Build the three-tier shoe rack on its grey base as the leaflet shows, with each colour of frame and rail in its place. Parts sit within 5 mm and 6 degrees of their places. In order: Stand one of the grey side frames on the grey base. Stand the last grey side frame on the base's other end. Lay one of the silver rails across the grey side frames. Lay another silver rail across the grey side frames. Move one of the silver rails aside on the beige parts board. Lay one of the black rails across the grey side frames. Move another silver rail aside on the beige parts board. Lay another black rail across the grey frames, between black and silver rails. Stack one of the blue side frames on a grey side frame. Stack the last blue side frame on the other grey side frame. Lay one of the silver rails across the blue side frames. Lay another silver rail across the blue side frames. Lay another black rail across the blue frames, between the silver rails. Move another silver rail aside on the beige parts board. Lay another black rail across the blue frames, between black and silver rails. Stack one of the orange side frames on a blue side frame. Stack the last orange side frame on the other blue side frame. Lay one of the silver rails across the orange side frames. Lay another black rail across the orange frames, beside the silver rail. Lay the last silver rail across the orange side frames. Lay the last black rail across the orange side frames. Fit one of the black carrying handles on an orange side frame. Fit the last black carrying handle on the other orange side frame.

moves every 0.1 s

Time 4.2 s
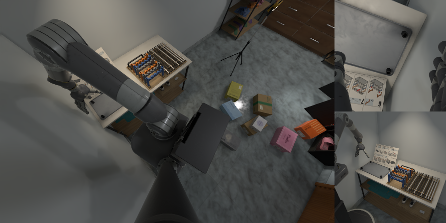C569 R354693344500600500448500415152t500408676i530590678m500590678r470590678e423558320 E442569

Rt500501500i500499500m500499500r500499500
R500499500t500509500i500491500m500491500r500491500
R500497500t500512500i500488500m500488500r500488500
Rt500511499i500489499m500489499r500489499
Rt500508499i500490499m500490499r500490499
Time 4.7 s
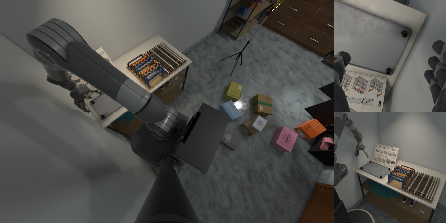C569 R354692345500600500448500415137t500419676i530578678m500578678r470578678e423557320 E442569

Rt500507500i500489500m500489500r500489500
Rt500507500i500488500m500488500r500488500
Rt500507500i500488500m500488500r500488500
R500499500t500507500i500488500m500488500r500488500
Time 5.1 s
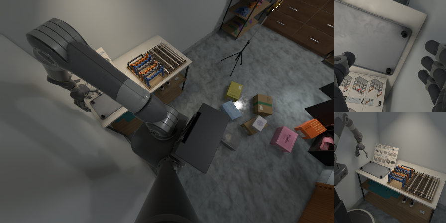C569 R354692344500600500448500415115t500426676i530565678m500565678r470565678e423557320 E442569

Rt500508499i500488500m500488500r500488500
Rt500508499i500488500m500488500r500488500e503503499
Rt500509499i500488500m500488500r500488500e504505498
Rt500510500i500488500m500488500r500488500e505506497
